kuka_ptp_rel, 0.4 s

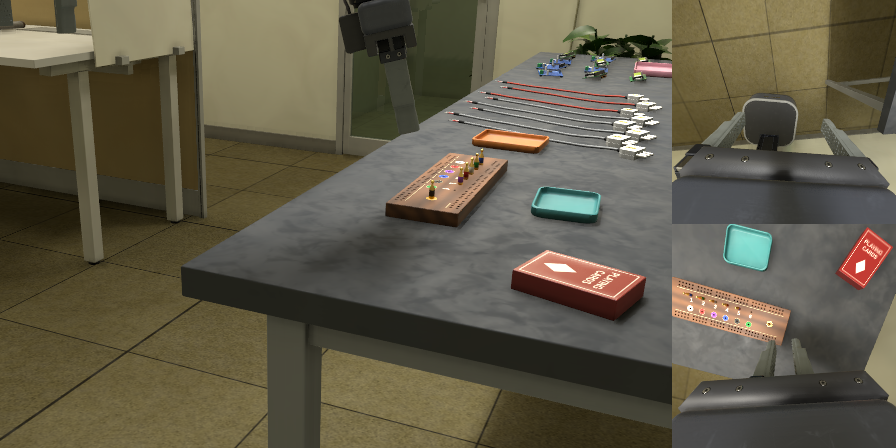R joints 17 46 -19 66 -16 48 37, 557 -527 909, 11 -23 -97, -85 -53 2, 22. L joints -45 49 -9 83 -10 61 45, 437 -89 986, 0 0 -100, 0 -100 0, 110. Torso joints 539. Camera -120 -908 1065, 78 53 -33, 57 -82 2

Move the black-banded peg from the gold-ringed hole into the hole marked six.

R: PTP_REL {A1 -0.09, A2 7.22, A3 -1.88, A4 -10.93, A5 1.78, A6 3.42, A7 7.78}
L: PTP_REL {A1 -0.05, A2 -0.07, A3 -0.01, A4 0.10, A5 -0.01, A6 -0.04, A7 0.05}
